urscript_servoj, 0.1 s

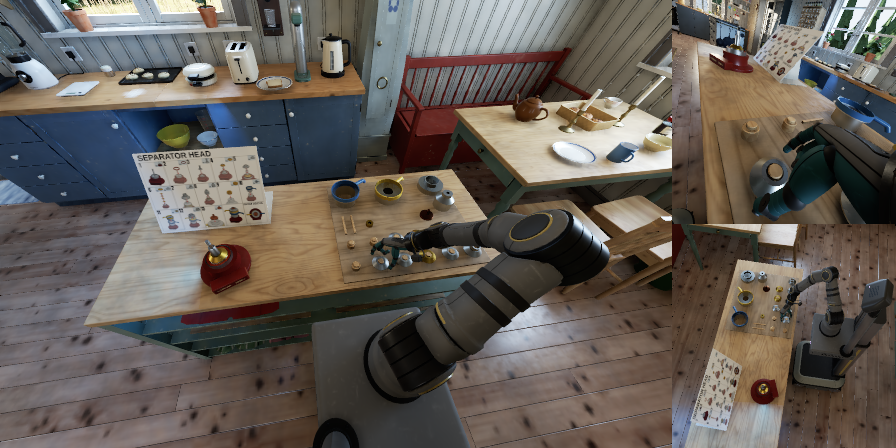R joints 73 44 39 120 27 39 -91, 366 -64 41, -24 35 -91, 81 59 2, 44, tips 13 0 104, 13 78 105, 5 37 62. Torso joints 559. Base. Head -8 52. Camera 14 147 725, 61 -9 -79, -15 -99 0
servoj([1.2717, 0.7726, 0.6781, 2.0926, 0.4700, 0.6824, -1.5908])
rq_move(115)
set_thumb([0.013, 0.000, 0.104])
set_index([0.013, 0.078, 0.105])
set_middle([0.005, 0.037, 0.062])
set_torso([0.559])
set_base([0.000, 0.000, 0.0000])
set_head([-0.1477, 0.9082])

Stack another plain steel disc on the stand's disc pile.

servoj([1.2614, 0.8191, 0.6613, 2.0853, 0.4605, 0.6505, -1.6111])
rq_move(114)
set_base([0.000, 0.000, -0.0001])
